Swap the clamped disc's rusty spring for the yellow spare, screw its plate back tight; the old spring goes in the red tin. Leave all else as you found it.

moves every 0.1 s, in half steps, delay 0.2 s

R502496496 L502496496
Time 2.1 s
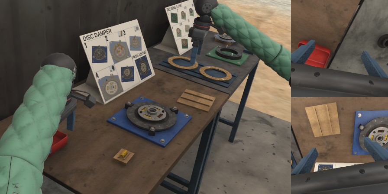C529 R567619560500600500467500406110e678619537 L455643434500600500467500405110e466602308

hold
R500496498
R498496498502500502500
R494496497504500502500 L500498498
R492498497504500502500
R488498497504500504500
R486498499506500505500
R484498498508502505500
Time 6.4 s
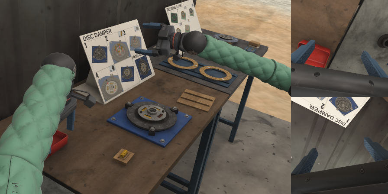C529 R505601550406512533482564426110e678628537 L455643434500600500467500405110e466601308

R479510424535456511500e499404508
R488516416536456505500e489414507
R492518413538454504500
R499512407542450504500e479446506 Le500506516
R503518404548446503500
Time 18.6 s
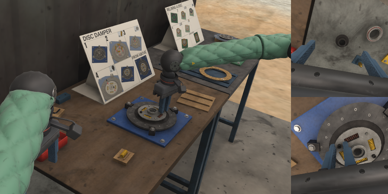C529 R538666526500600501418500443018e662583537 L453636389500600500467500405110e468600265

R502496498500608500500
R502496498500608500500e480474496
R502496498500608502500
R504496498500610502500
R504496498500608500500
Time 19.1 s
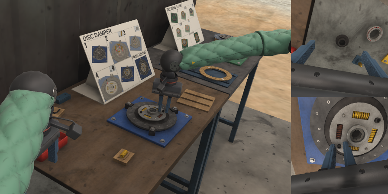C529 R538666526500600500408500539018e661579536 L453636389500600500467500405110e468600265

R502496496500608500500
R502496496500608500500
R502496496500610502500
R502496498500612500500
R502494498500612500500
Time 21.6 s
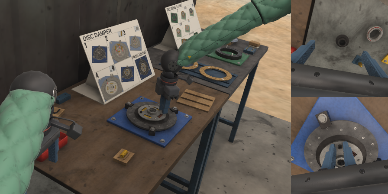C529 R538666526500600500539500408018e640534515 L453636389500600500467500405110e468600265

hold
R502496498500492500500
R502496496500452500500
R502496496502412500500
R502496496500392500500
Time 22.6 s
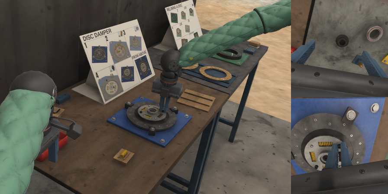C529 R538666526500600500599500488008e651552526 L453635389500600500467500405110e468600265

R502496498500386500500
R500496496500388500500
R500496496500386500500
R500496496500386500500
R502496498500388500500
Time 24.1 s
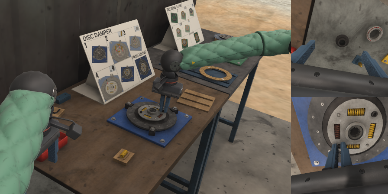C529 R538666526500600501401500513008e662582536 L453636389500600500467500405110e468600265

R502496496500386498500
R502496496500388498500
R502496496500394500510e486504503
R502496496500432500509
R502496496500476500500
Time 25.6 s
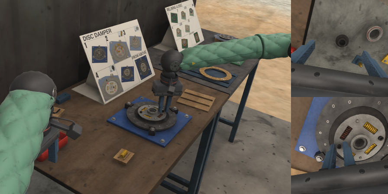C529 R538666526500600500400500494017e661582536 L453636389500600500467500405110e468600265

R504496498500614502500
R504496498500612500500
R502496498500614500500e474468494
R502496498500612500500
R502496498500612502500
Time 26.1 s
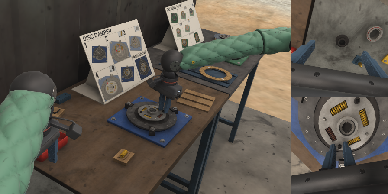C529 R538666525500600500445500583017e660575535 L453636389500600500467500405110e468600265

R502496498500612502500
R502496496500612500500
R502496496500610500500
R502496498500612500500
R502496498500610500500
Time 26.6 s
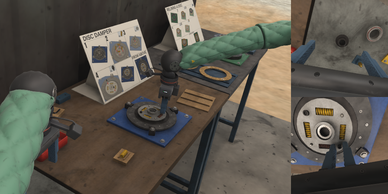C529 R538666525500600500544500590017e657566532 L453636389500600500467500405110e468600265

R502496498500614500500
R502496498500614500500
R502496496500612500500e461458482
R502496496500610500500
R502496498500610500500
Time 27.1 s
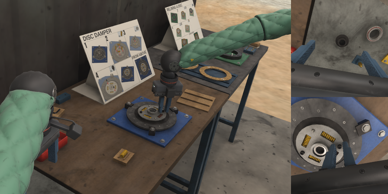C529 R538666526500600500600500507017e652553526 L453636389500600500467500405110e468600265

R502494498500612500500
R502494498500612500500
R502496498500604500500
R502496498502566500500
R500496498502524500500
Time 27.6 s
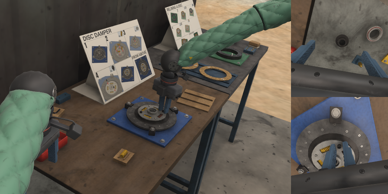C529 R538666525500600500565500424017e645541519 L453636389500600500467500405110e468600265

R502496498
hold
hold
hold
R500496496500500500483
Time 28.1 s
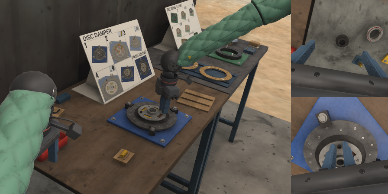C529 R538666526500600501541500409017e641535516 L453636389500600500467500405110e468600265

hold
hold
hold
R502496496500476500500e500528522
R502496496500430500500
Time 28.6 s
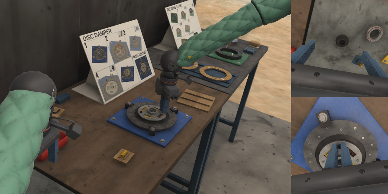C529 R538666526500600501541501409009e641535516 L453636389500600500467500405110e468600265

R502496498500398500500
R502496498498388500500
R502496498500388500500
R502496498500386500500
R500496498500386500500
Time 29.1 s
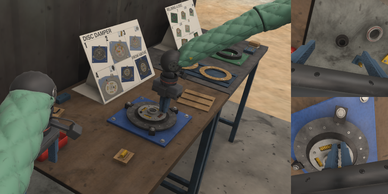C529 R538666526500600500587500451009e648546523 L453636389500600500467500405110e468600265

R500496498500386500500
R500496498500388500500
R500496498500388502500
R500496498500388502500
R502496498500388502500
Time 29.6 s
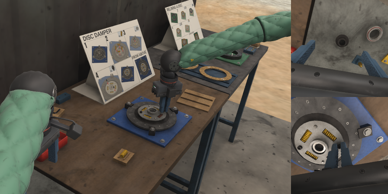C529 R538666526501600500580499560009e656563531 L453635389500600500467500405110e468600265

R500496498500388500500
R500496496500390500500
R500496496500386500500
R500496496500386502500
R502496496500386502500
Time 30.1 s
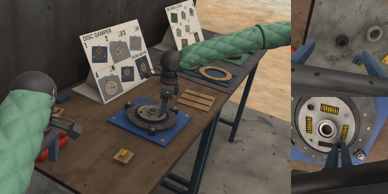C529 R538666526501600500490500599009e659573534 L453636389500600500467500405110e468600265

R502496496500388500500e493528509
R502496496500386500500
R500496496498390500500
R500496496500388500500
R500494496500386500500
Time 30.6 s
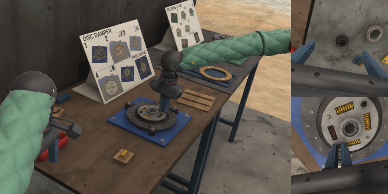C529 R538666526500600501409500541009e661581536 L453636389500600500467500405110e468600265

R502494496500386500500
R502494496500386500500
R502494496500388500500e486504503
R502494496500388498500
R502494496500412500510
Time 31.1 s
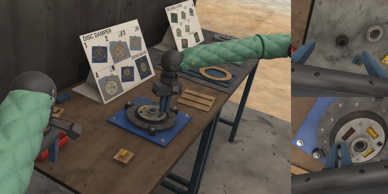C529 R538666526500600501419500442009e662586537 L453636389500600500467500405110e468600265

R502494496500454500509
hold
hold
R502498498500526500500e482488500
R502498498500568500500
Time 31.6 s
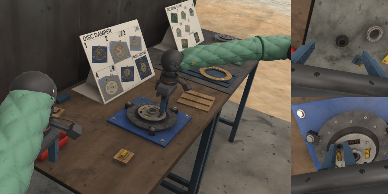C529 R538666525500600500458500409018e662587537 L453635389500600500467500405110e468600265

R504498498500598500500
R502496498500606500500e482478498
R502494496500606502500
R502496498500610502500
R502496498500608500500
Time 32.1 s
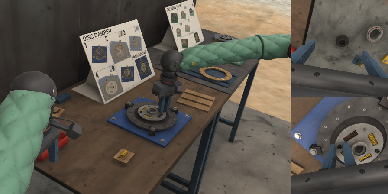C529 R538666525500600500408500460018e662585537 L453636389500600500467500405110e468600265

R502496498500608500500
R502494498500608500500
R504496498500608500500
R504494498500608500500e480472494
R502496496500610502500
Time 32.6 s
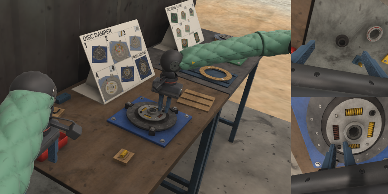C529 R538666526500600500412500547018e661580536 L453636389500600500467500405110e468600265

R502496496500608502500
R502496498500608500500
R502496498500610500500
R502496498500610500500e473464491
R502494498500606500500
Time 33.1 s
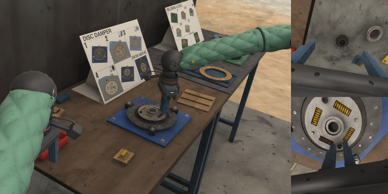C529 R538666525500600500502500600018e659571533 L453635389500600500467500405110e468600265

R504496498500606500500
R502496498500610500500
R502496496500608500500
R502494496500608500500e465460487
R502496498500608500500
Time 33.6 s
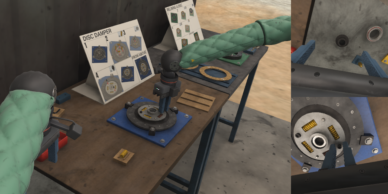C529 R538666526500600500585500553018e655560530 L453636389500600500467500405110e468600265

R502496498500608500500
R502496498502608500500
R502494496500610500500
R502496496500608500500
R502496498500586500500
